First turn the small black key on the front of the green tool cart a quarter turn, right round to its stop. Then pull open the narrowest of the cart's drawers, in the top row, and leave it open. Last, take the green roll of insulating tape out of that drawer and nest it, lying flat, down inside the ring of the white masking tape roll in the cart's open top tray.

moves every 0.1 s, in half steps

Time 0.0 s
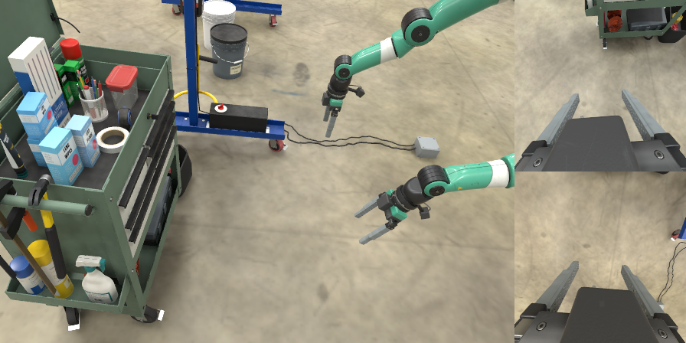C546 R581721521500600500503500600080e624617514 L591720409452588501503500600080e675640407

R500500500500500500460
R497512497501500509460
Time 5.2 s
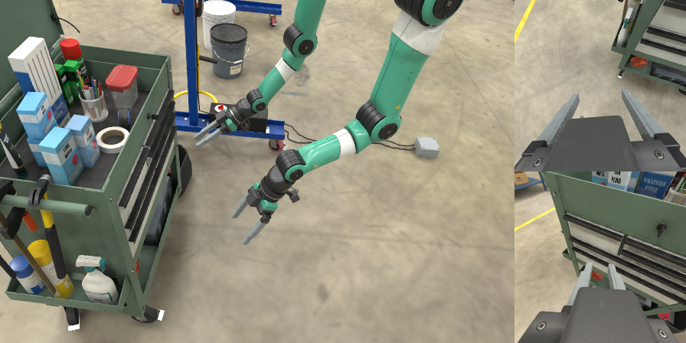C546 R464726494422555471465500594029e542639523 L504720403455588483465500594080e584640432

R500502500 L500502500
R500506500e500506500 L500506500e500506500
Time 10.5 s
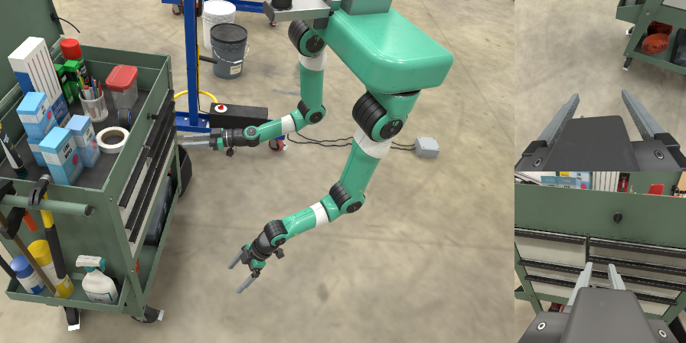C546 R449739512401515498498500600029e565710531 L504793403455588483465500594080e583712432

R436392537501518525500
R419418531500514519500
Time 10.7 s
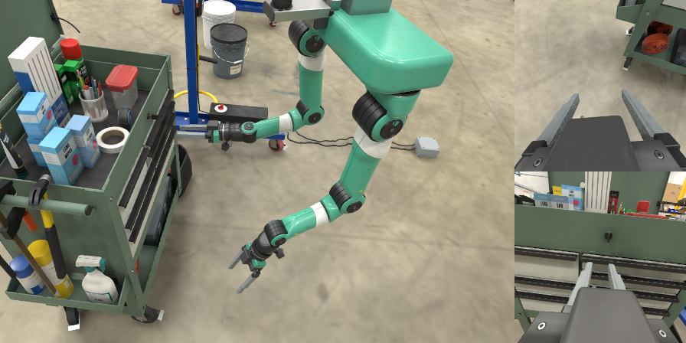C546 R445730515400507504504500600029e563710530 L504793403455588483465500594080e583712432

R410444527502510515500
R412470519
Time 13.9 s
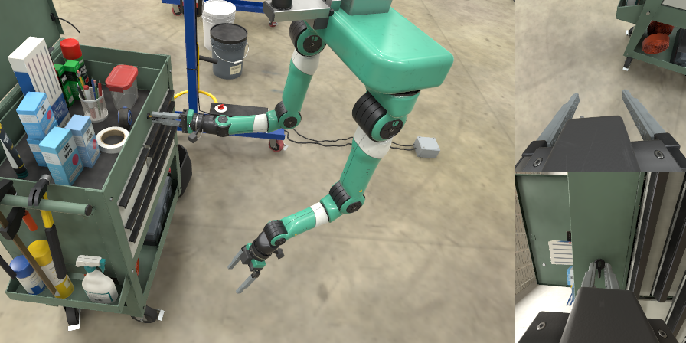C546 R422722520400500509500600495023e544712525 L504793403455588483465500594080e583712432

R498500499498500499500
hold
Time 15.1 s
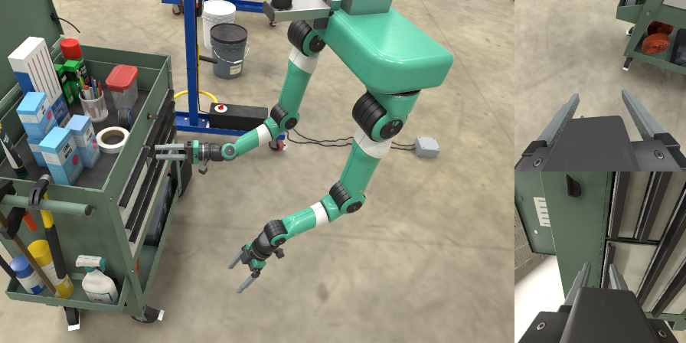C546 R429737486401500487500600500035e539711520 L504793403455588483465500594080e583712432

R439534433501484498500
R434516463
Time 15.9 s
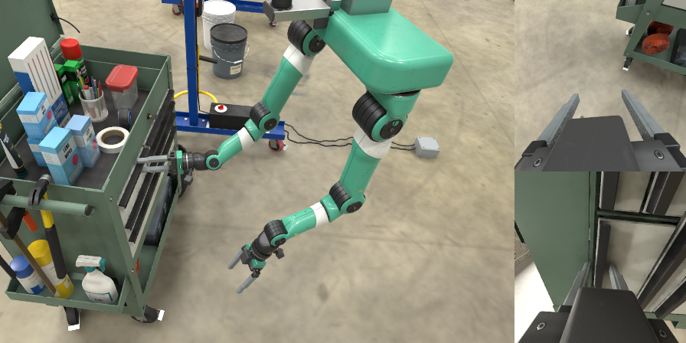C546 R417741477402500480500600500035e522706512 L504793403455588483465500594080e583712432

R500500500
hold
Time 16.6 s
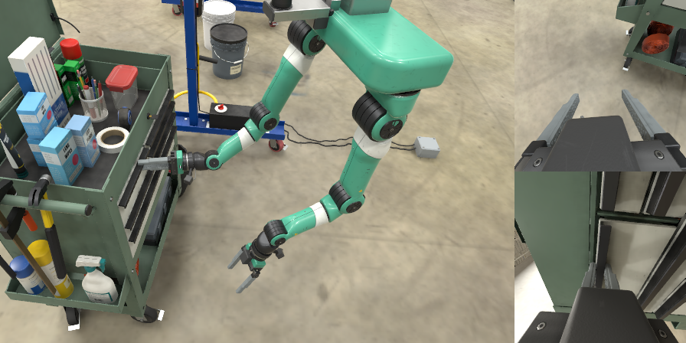C546 R417741477402500480500600500015e522706512 L504793403455588483465500594080e583712432

R580502491
R610502490
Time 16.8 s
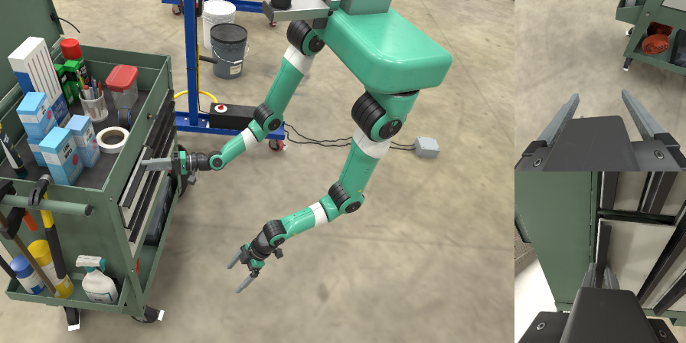C546 R422741477402500481500600500015e528708514 L504793403455588483465500594080e583712432

R628502487
R632502486
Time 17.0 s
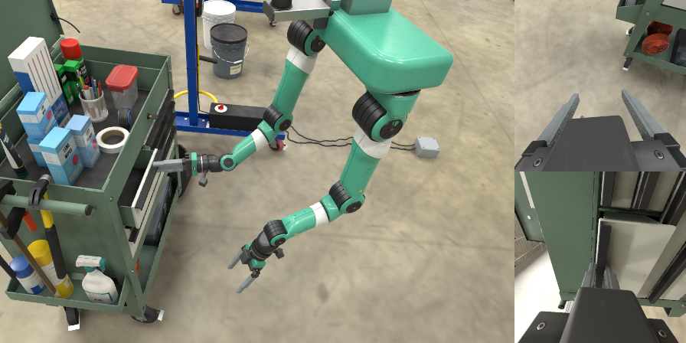C546 R432741476402500481500600500015e536711517 L504793403455588483465500594080e583712432

R636500488
R636500486
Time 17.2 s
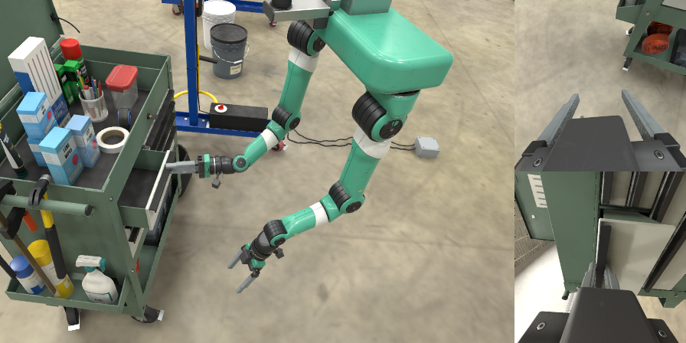C546 R443741475402500481500600500015e544712522 L504793403455588483465500594080e583712432

R634500485
R632500486
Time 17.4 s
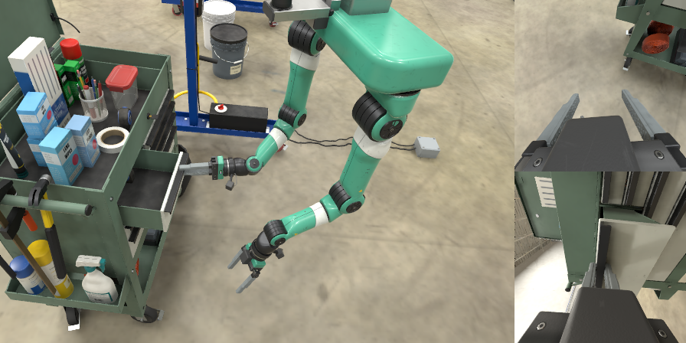C546 R455741474402500482500600500015e549712527 L504793403455588483465500594080e583712432

R630500486
R630500486
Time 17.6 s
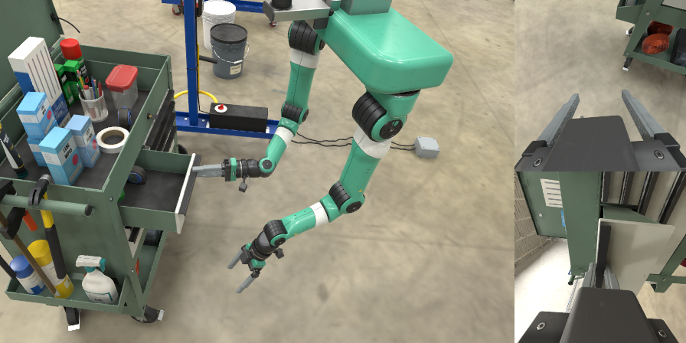C546 R466741473402500482500600500015e551712531 L504793403455588483465500594080e583712432

R630500486
R628500485
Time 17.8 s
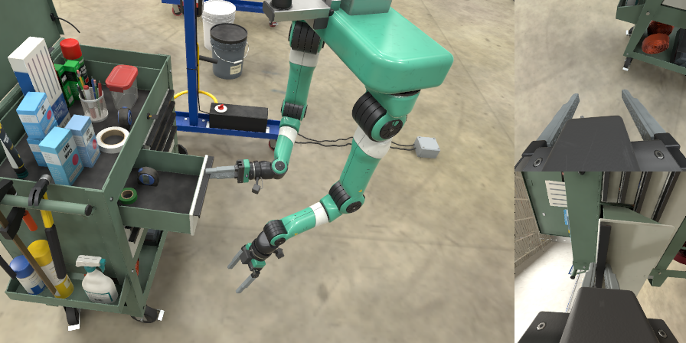C546 R477741472402500482500600500015e550711534 L504793403455588483465500594080e583712432

R619500487
R607500487
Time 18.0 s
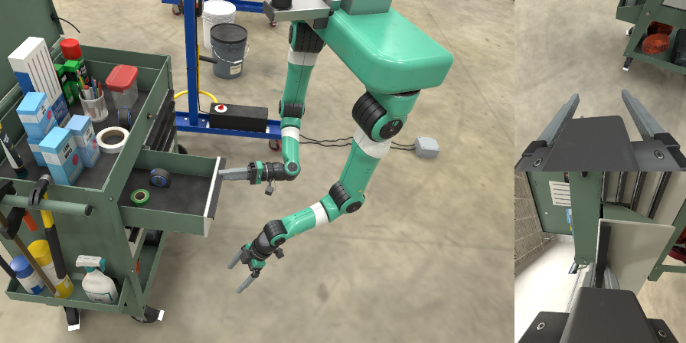C546 R488741471402500482500600500015e547711534 L504793403455588483465500594080e583712432

R583500488
R559500491500498500519
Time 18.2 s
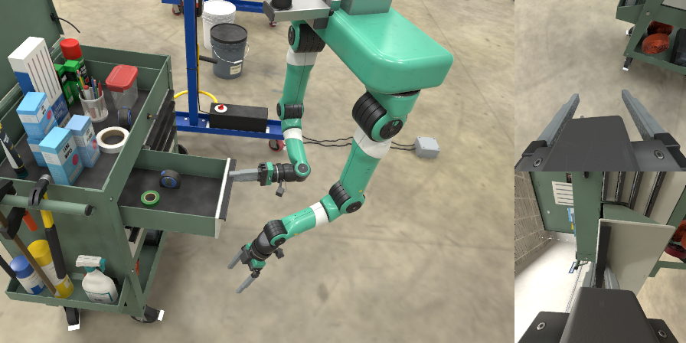C546 R496741471402500481500600500015e546712532 L504793403455588483465500594080e583712432

R533500494
hold
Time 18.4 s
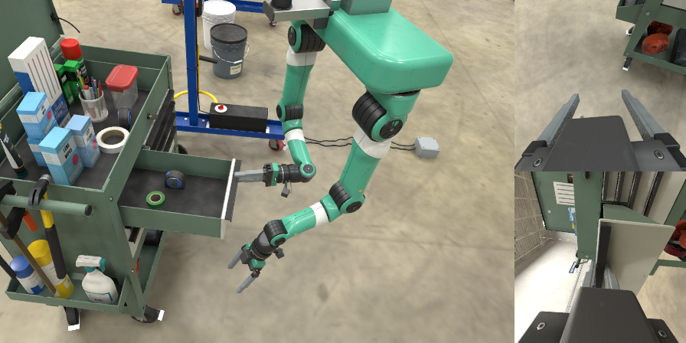C546 R499741470402500481500600500018e546712531 L504793403455588483465500594080e583712432

R509500497
hold
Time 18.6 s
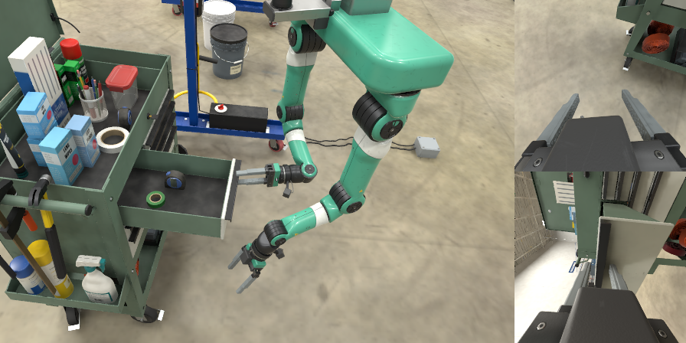C546 R501741470402500481500600500034e546712531 L505793402455588483465500594080e583712432

hold
R504500499
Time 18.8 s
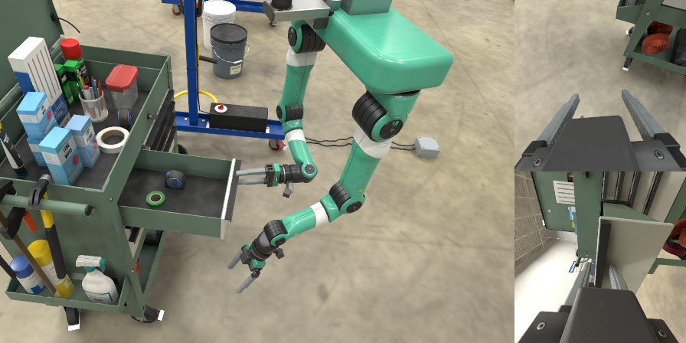C546 R501741470402500481500600500034e546712531 L504793403455588483465500594080e583712432

R528500496
R552500495
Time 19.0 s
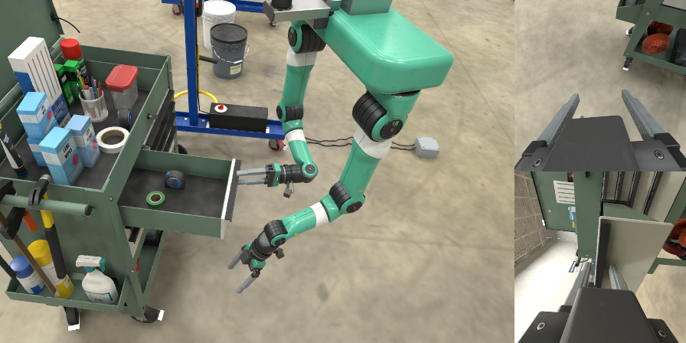C546 R502741470402500481500600500034e546712530 L504793403455588483465500594080e583712432

R550500495
R530498499
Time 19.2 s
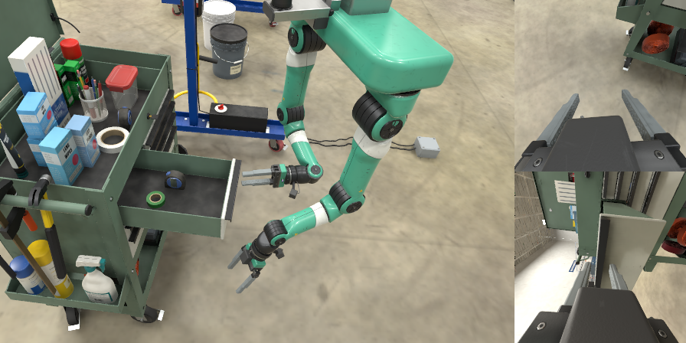C546 R507741469402500480500600500034e547712528 L504793403455588483465500594080e583712432

R508500500
hold
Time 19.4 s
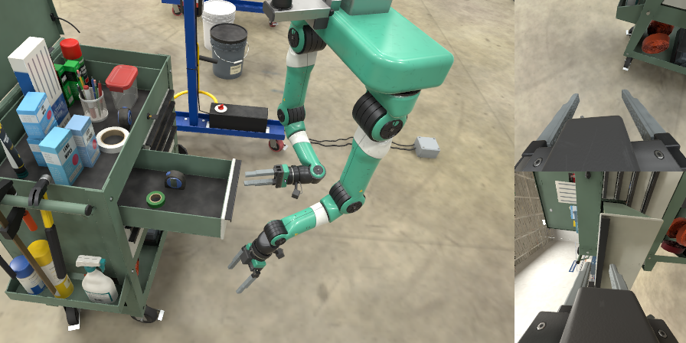C546 R508741469402500481500600500034e547712528 L504793403455588483465500594080e583712432

hold
hold
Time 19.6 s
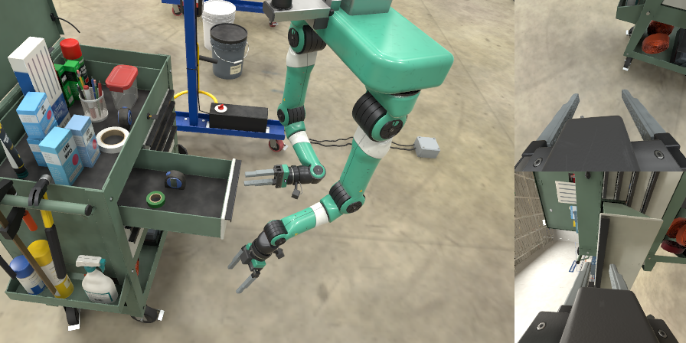C546 R508741469402500481500600500034e547712527 L504793403455588483465500594080e583712432

hold
R500496500 L500498500
R500488500e499488504 L500488500e500488500
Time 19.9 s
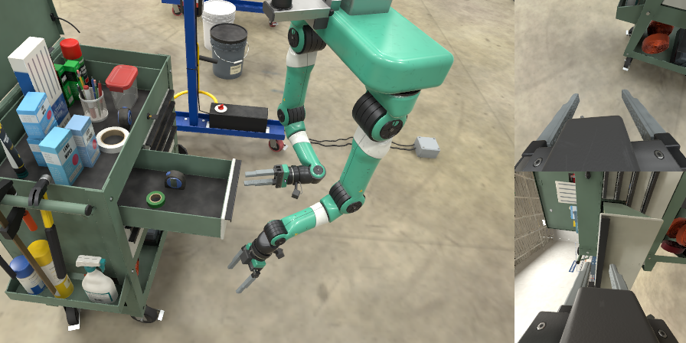C546 R508741469402500481500600500034e547712527 L504793403455588483465500594080e583712432

R500476500e499476504 L500476500e500476500
R500462500e499460502 L500460500e500460500
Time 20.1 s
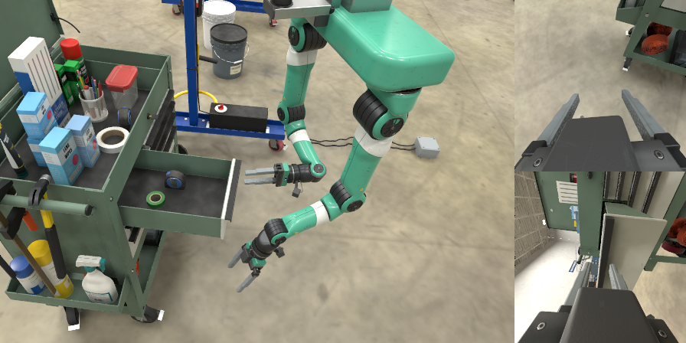C546 R508739469402500481500600500034e547710528 L504790403455588483465500594080e584710432

R500448500e499452504 L500448500e502452501
R500436500e496448507 L500436500e506448502
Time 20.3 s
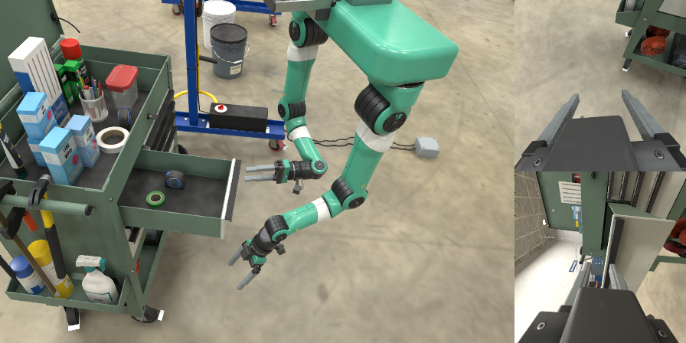C546 R508734469402500481500600500034e547707528 L504786403455588483465500594080e584707432

R500438500e496448507 L500438500e504448501
R500446500e499448504 L500446500e500448500
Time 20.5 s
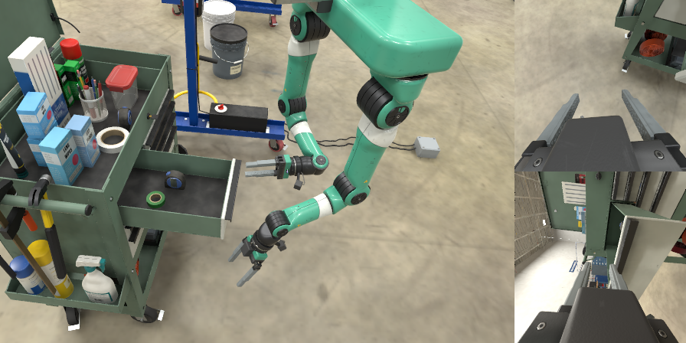C546 R508728469402500481500600500034e546702528 L504780403455588483465500594080e584702432

R500450500500500500500e500448500 L500452500e498448499
R500450500e500448500 L500450500e498448499
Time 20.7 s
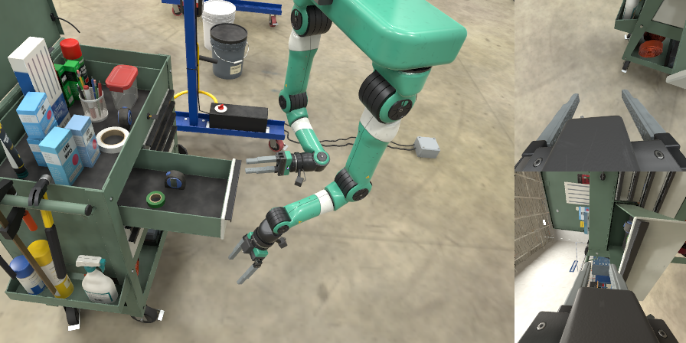C546 R508724469402500481500600500034e546698528 L504776403455588483465500594080e584698432

R500448500e499448502 L500448500e500448500
R500450500e499448502 L500448500e500448500
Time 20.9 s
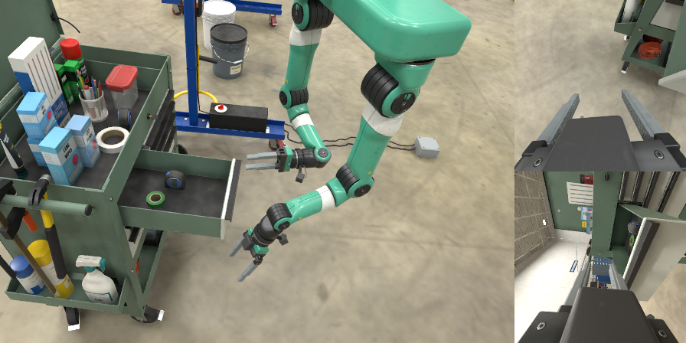C546 R508720469402500480500600500034e546693528 L504771403455588483465500594080e584693432

R500448500e499448502 L500448500e500448500
R500448500e499448502 L500448500e500448500
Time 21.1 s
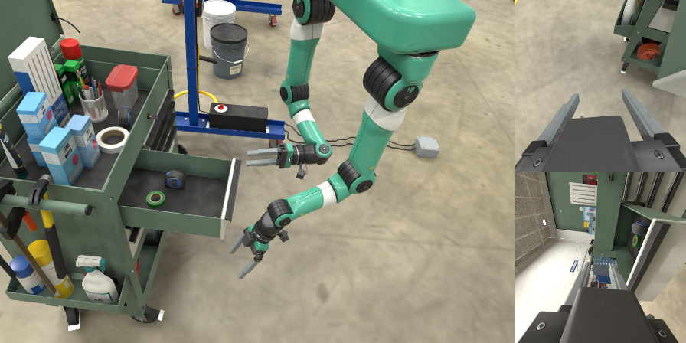C546 R508715469402500480500600500034e546689528 L504767403455588483465500594080e584689432

R500448500e499448502 L500448500e500448500
R500450500e500448500 L500450500e500448500
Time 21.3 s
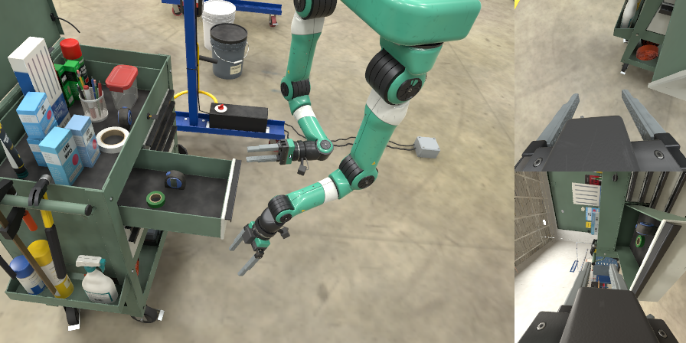C546 R508711469402500480500600500034e546685528 L504763403455588483465500594080e584685432

R500450500e500448500 L500450500e500448500
R500450500e500448500 L500450500e498448499
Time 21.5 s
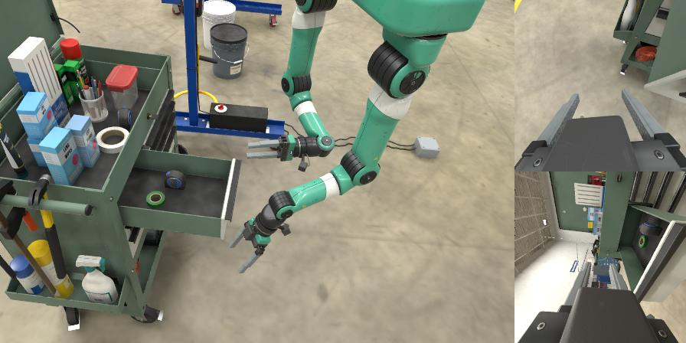C546 R508707469402500480500600500034e546680528 L504758403455588483465500594080e584680432

R500448500e500448500 L500450500e500448500
R500450500e500448500 L500450500e498448499
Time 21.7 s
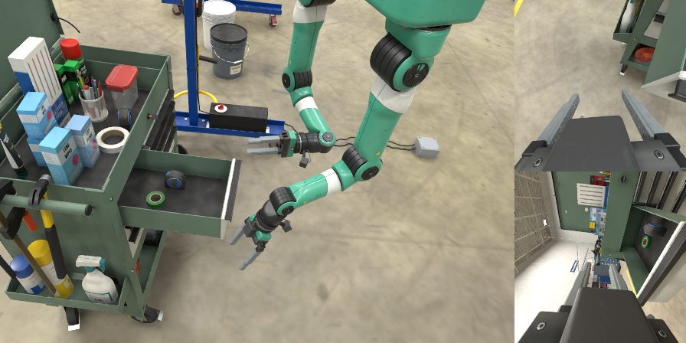C546 R508702469402500480500600500034e546676528 L504754403455588483465500594080e584676432

R500456500e501448496 L500456500e496448499
R500468500e504456495 L500468500e494456498
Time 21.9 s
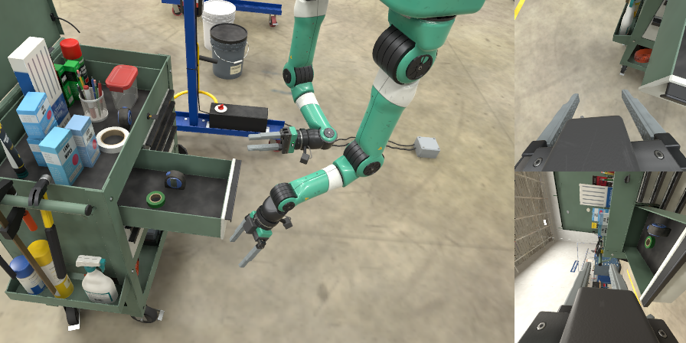C546 R508699469402500481500600500034e546671528 L504750403455588483465500594080e584671432

hold
hold
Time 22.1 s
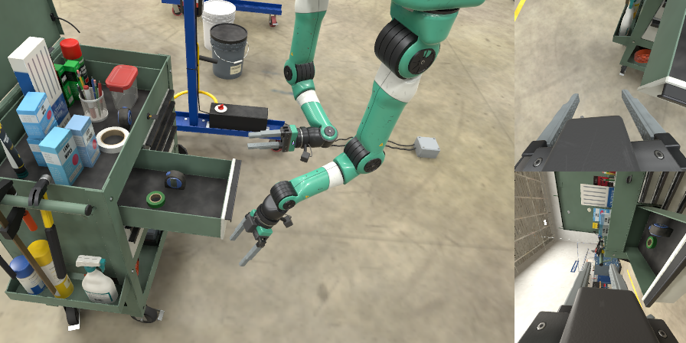C546 R508697469402500481500600500034e547668528 L504749403455588483465500594080e583668432

hold
hold
B502502500
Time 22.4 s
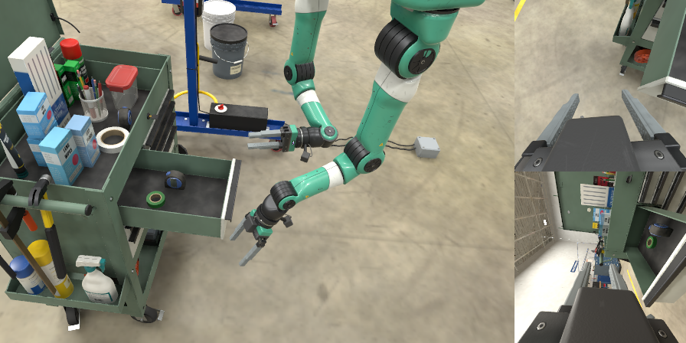C546 R508697469402500481500600500034e547668528 L504749403455588483465500594080e583668432

B510509500
B522518499
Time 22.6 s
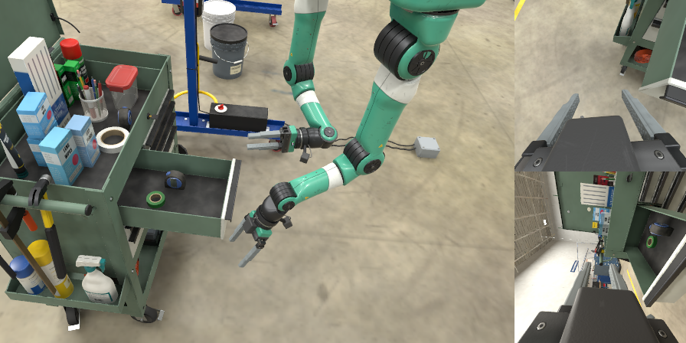C546 R507697467402500480500600500034e546668526 L503749400455588483465500594080e583668431

B535528499
B543534499
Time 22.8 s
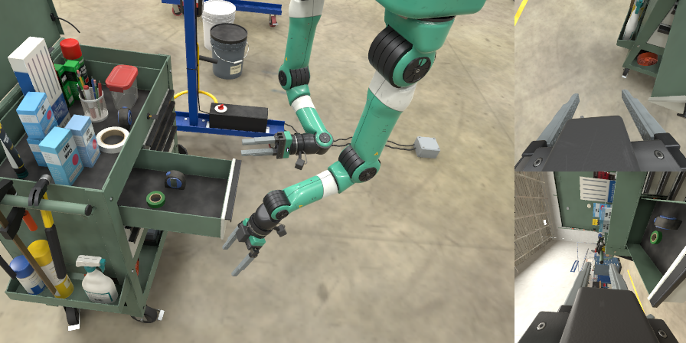C546 R502697458402500481500600500034e542668519 L498749392455588483465500594080e578668423

B548538499
B549539499
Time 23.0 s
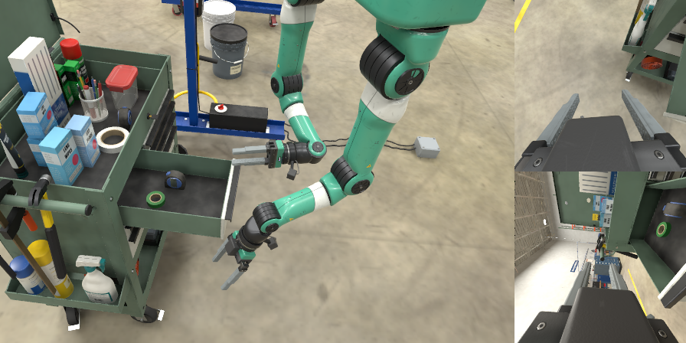C546 R495697447402500481500600500034e535668508 L491749381455588483465500594080e572668413

B546538499
B540533500
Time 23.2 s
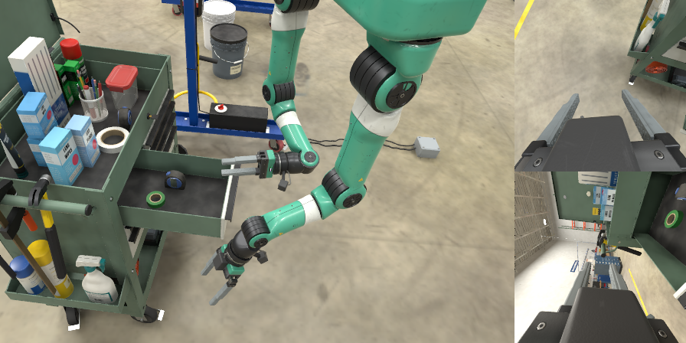C546 R488697436402500481500600500034e529668497 L484749370455588483465500594080e565668402

B531525500
B520516500
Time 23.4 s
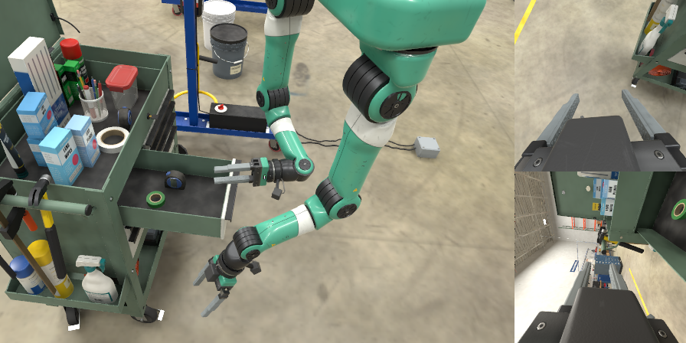C546 R484697430402500481500600500034e524668489 L480749363455588483465500594080e561668394

hold
hold
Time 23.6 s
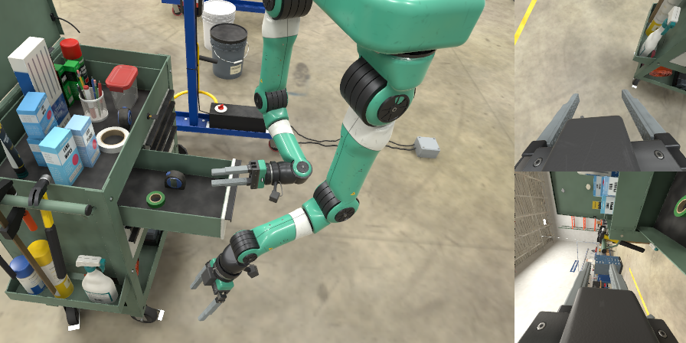C546 R484697428402500481500600500034e523668487 L480749362455588483466500594080e559668391

hold
hold
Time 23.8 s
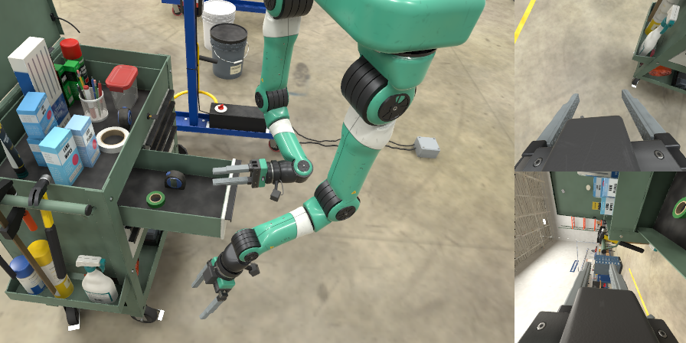C546 R484697429402500481500600500034e523668487 L480749363455588483465500594080e559668392

hold
hold
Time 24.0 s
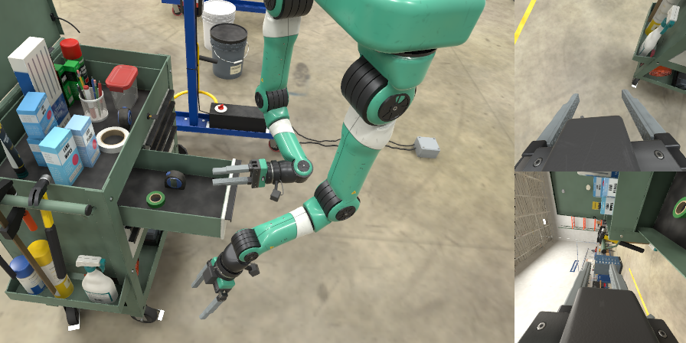C546 R484697429402500481500600500034e523668487 L480749363455588483465500594080e559668392

R468514494511492499466
R436528489523484501500
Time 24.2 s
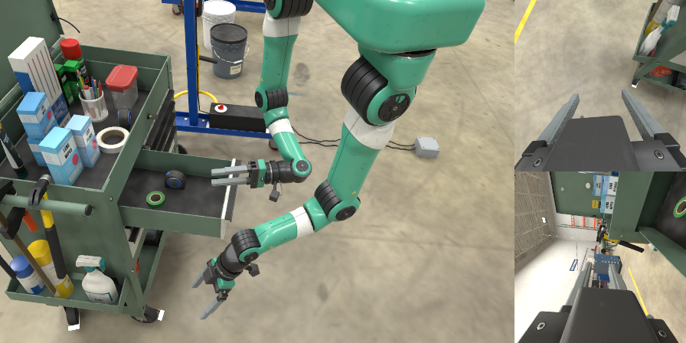C546 R482698428402501479500600503024e523668488 L480749362455588483465500594080e559668392

R409540491534478500500
R404546498538476499500
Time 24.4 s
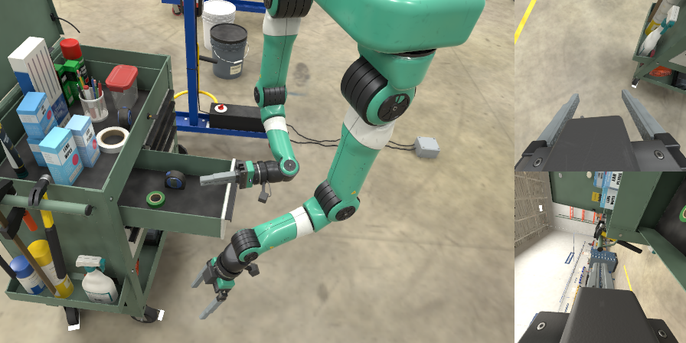C546 R473702427404503473499599513000e522668492 L480749363455588483465500594080e559668392

R410550506539474495500
R421552513541474496500
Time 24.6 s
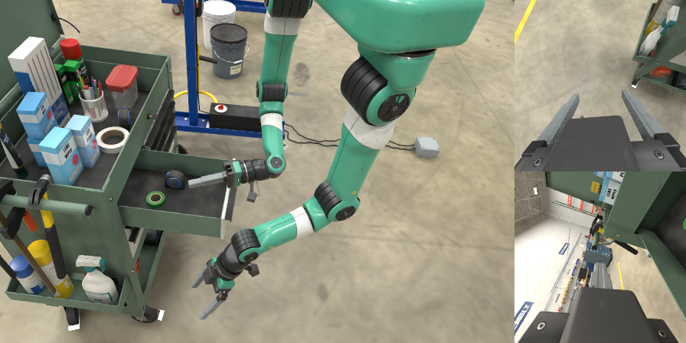C546 R466706428406507467499597524000e523667496 L480749362455588483466500594080e559668392

R434554517542474494500
R445552521542474494500
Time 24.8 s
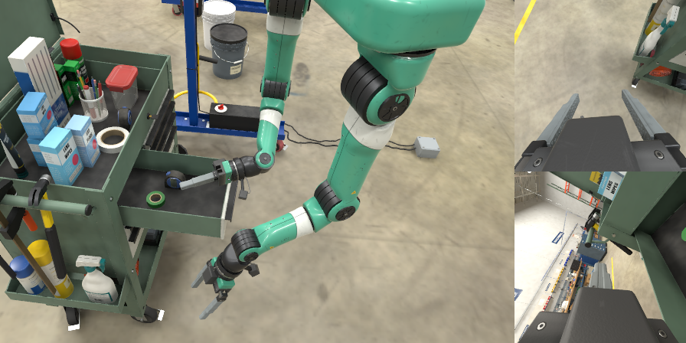C546 R460710429409513461498593536000e526667500 L480749363455588483466500594080e559668392

R456552522540474492500
R464552522542476492500
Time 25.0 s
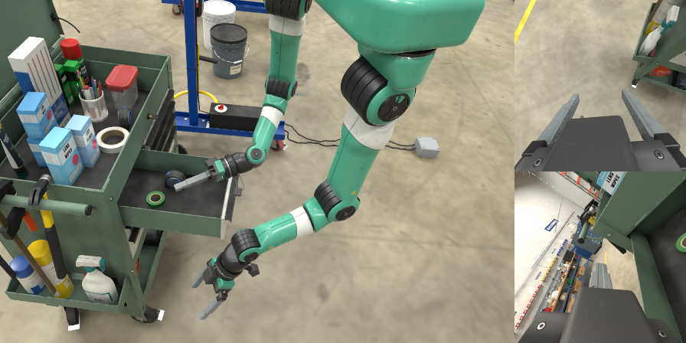C546 R456715431412520457497589546000e531666501 L480749363455588483465500594080e559668392

R470552522542476492500
R473552521542476492500
